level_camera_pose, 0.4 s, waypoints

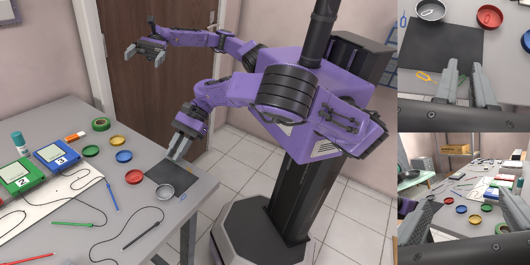R -175 321 840, -19 7 -98, -98 -12 18, 94. L -49 504 569, -45 70 -55, -78 0 63, 20. Camera 534, 3 59 81, 100 -5 0
R456580460481507402402488518094 L488626392455570445422500563020

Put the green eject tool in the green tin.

L487629393457570443421501561020
